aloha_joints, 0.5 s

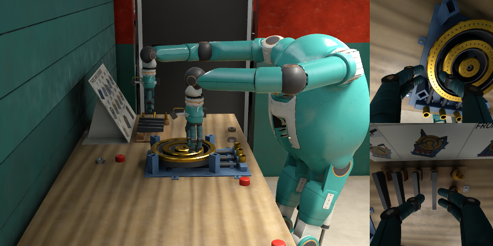R joints 75 61 -57 67 85 -92 128, 563 -368 104, 1 2 -100, -29 -96 -2, 25, tips 0 -22 145, 12 21 147, -12 21 147. L joints 89 46 -73 71 -87 84 -52, 571 162 102, 2 -8 -100, -9 -99 8, 29, tips 0 24 146, 12 -23 147, -12 -23 146. Torso joints 481. Base. Camera 1129 1587 628, -34 -90 -28, -94 35 0
[1.550, 0.805, -1.270, 1.235, -1.513, 1.460, -0.912, 0.23, 0.000, 0.024, 0.146, 0.012, -0.023, 0.147, -0.012, -0.023, 0.146, 1.314, 1.070, -0.988, 1.175, 1.484, -1.607, 2.234, 0.20, 0.000, -0.022, 0.145, 0.012, 0.021, 0.147, -0.012, 0.021, 0.147, 0.481, 0.000, 0.000, 0.000]

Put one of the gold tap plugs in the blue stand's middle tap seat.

[1.549, 0.805, -1.270, 1.234, -1.513, 1.460, -0.913, 0.23, 0.000, 0.024, 0.146, 0.012, -0.023, 0.147, -0.012, -0.022, 0.146, 1.299, 1.090, -0.976, 0.974, 1.466, -1.602, 2.060, 0.21, 0.000, -0.022, 0.145, 0.012, 0.021, 0.147, -0.012, 0.021, 0.147, 0.481, 0.000, 0.000, 0.000]
